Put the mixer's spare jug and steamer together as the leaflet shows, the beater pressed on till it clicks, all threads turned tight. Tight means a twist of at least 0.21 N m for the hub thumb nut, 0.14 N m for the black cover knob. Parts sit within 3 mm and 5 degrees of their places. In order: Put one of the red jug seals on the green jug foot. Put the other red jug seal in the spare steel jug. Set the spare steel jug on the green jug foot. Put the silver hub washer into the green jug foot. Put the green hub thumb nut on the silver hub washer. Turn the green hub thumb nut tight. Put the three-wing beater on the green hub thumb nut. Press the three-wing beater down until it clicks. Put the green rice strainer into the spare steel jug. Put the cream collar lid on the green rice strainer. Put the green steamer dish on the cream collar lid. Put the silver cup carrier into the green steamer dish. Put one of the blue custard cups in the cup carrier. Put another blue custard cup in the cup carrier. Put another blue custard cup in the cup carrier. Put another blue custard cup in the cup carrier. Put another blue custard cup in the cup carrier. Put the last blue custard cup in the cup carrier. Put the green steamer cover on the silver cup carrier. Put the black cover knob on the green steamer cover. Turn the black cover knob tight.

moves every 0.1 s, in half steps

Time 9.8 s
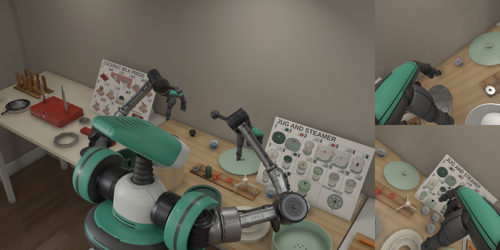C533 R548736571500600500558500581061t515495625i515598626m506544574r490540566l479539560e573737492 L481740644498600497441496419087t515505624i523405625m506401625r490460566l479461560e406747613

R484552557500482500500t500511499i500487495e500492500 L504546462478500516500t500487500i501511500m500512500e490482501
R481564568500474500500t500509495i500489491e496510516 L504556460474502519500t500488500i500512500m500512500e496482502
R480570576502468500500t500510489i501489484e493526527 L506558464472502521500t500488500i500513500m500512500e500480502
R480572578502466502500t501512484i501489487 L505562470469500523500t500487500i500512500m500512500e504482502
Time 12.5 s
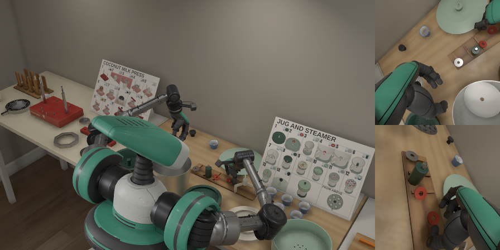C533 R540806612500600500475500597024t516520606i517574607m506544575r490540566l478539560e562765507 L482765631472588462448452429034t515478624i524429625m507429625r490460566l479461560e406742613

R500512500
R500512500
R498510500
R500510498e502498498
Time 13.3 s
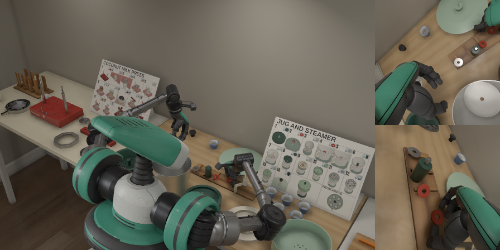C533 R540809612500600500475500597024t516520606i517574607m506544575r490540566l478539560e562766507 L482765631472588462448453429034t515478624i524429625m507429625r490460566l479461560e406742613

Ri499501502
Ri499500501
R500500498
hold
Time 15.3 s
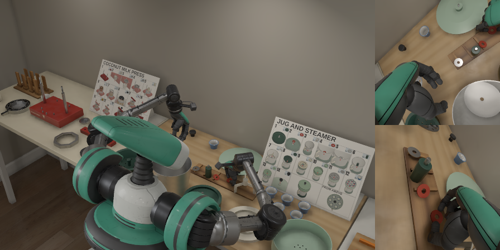C533 R540809612500600499475501597013t517527606i517565608m506544568r490540560l479540554e562766507 L482765631472588462448452429034t515478624i524429625m507429625r490460566l479461560e406742613

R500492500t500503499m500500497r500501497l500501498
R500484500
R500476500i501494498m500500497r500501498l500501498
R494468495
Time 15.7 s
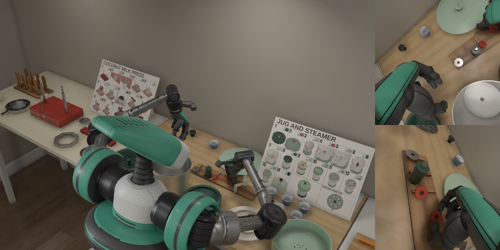C533 R540805612500600499475501597013t517527607i517565608m506544565r490541557l478541552e563765507 L482765631472588462448452429034t515478624i524429625m507429625r490460566l479461560e406742613

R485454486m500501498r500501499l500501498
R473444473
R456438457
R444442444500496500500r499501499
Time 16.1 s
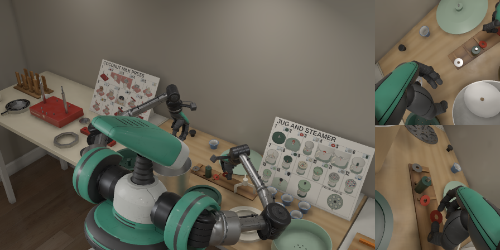C533 R533794606500600500475500597013t517527607i517565608m506545563r490542557l478542551e565762504 L482765631472588462448452429034t515478624i524429625m507429625r490460566l479461560e406742613

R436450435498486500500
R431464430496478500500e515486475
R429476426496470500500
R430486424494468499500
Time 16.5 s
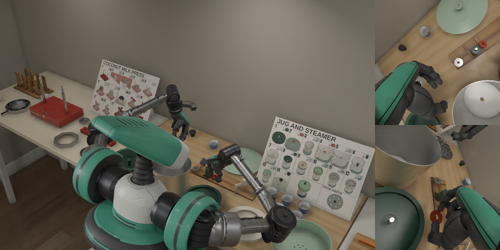C533 R520787591502600499459502591013t517527607i517565608m506545563r490543556l478542551e568760498 L482765631472588462448452429034t515478624i524429625m507429625r490460566l479461560e406742613

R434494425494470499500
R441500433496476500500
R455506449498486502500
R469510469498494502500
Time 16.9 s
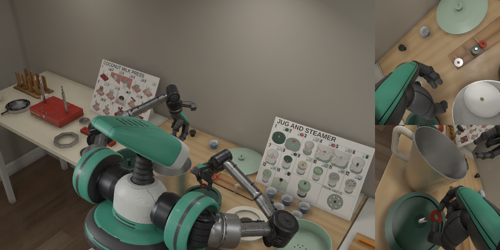C533 R509788579502600498447503585013t517527607i517565608m506545563r490543556l478542551e569761494 L482765631472588462448452429034t515478624i524429625m507429625r490460566l479461560e406742613

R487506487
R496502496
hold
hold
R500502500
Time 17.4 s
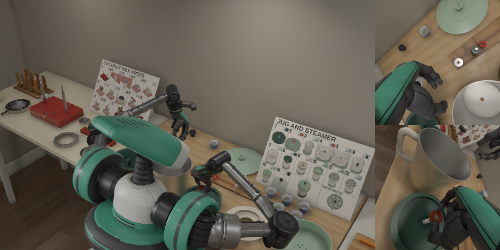C533 R508788577502600497447504585013t517527607i517565608m506545563r490543556l478542551e569761494 L482765631472588462448452429034t515478624i524429625m507429625r490460566l479461560e406742613

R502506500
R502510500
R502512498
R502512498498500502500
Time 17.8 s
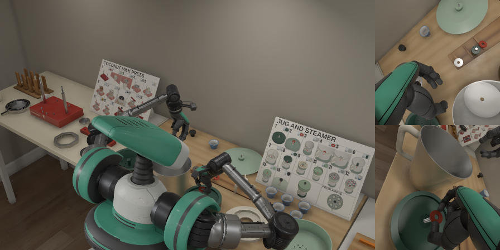C533 R509790577502600497447504585013t517527607i517565608m506545563r490543556l478542551e569762493 L482765631472588462448452429034t515478624i524429625m507429625r490460566l479461560e406742613

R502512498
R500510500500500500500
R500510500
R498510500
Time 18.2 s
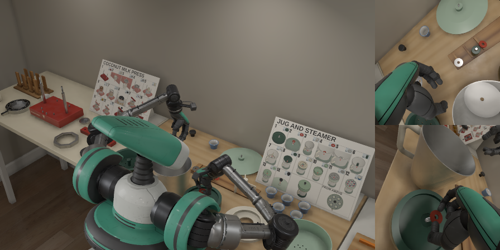C533 R509793577502600496447504585013t517527607i517565608m506545563r490543556l478542551e569763492 L482765631472588462448452429034t515478624i524429625m507429625r490460566l479461560e406742613

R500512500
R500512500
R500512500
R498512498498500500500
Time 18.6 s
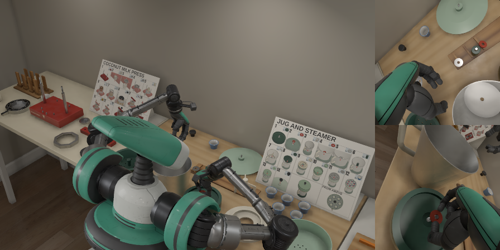C533 R509795578502600496447504585013t517527607i517565608m506545563r490543556l478542551e569764492 L482765631472588462448452429034t515478624i524429625m507429625r490460566l479461560e406742613

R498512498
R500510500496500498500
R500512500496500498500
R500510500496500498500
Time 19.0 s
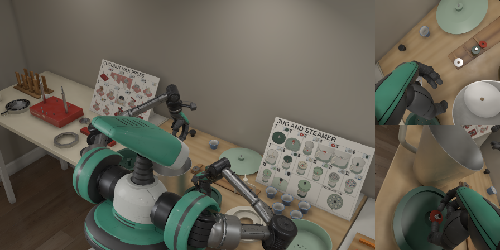C533 R509798577503600494447507584013t517527607i517565608m506545563r490543556l478542551e568765493 L482765631472588462448452429034t515478624i524429625m507429625r490460566l479461560e406742613

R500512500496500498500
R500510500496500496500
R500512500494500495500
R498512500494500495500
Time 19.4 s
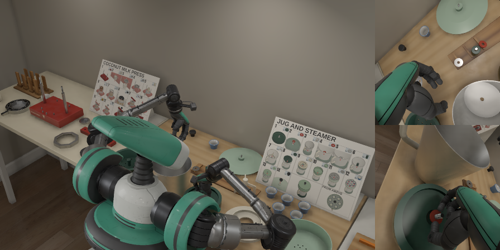C533 R509800577506599490447511584013t517527607i517565608m506545563r490543556l478542551e568765494 L482765631472588462448452429034t515478624i524429625m507429625r490460566l479461560e406742613

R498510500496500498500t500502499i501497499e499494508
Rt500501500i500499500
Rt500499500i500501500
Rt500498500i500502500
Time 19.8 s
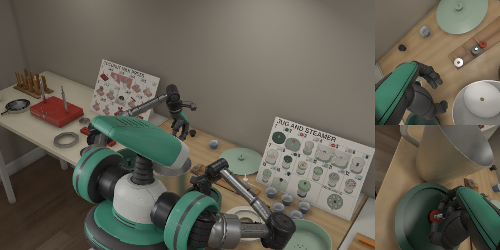C533 R509801577507599489447513584014t517526607i517566608m506545563r490543556l478542551e568764495 L482765631472588462448452429034t515478624i524429625m507429625r490460566l479461560e406742613

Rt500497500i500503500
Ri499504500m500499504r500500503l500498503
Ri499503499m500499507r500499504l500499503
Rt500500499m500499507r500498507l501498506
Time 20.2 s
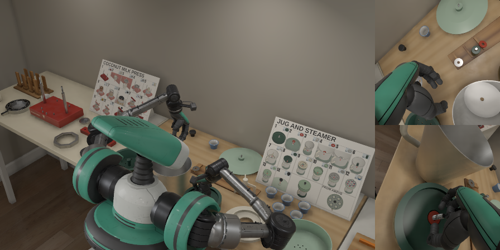C533 R509801577507599489447513584018t517524607i517570608m506544568r490542559l478541553e568764495 L482765631472588462448452429034t515478624i524429625m507429625r490460566l479461560e406742613

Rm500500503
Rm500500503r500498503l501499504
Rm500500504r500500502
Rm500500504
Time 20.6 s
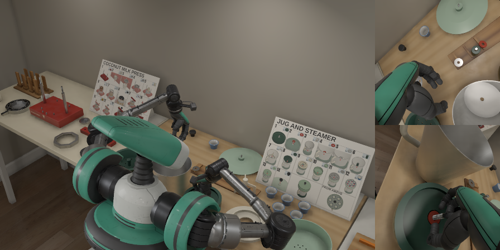C533 R509801577507599489447513584018t517524606i517570608m506543573r490540564l479539558e568764495 L482765631472588462448452429034t515478624i524429625m507429625r490460566l479461560e406742613

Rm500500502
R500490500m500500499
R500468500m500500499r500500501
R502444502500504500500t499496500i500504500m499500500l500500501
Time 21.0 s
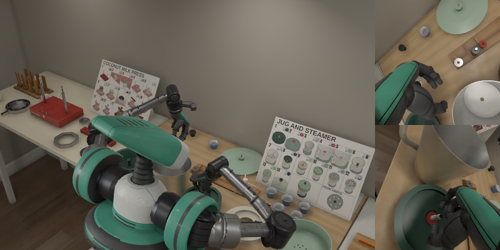C533 R509797577506599489447513584019t517524606i517571608m506543573r490540565l479539559e568763496 L482765631472588462448452429034t515478624i524429625m507429625r490460566l479461560e406742613

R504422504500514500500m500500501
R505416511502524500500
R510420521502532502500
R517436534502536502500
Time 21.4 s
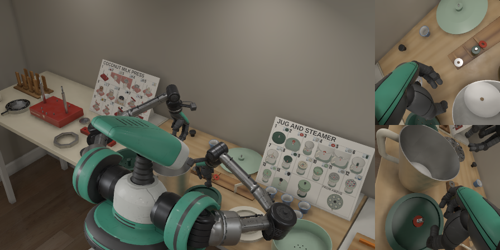C533 R510781580503599489463511592024t516520606i517574608m506543574r490540566l478539559e568757500 L482765631472588462448452429034t515478624i524429625m507429625r490460566l479461560e406742613

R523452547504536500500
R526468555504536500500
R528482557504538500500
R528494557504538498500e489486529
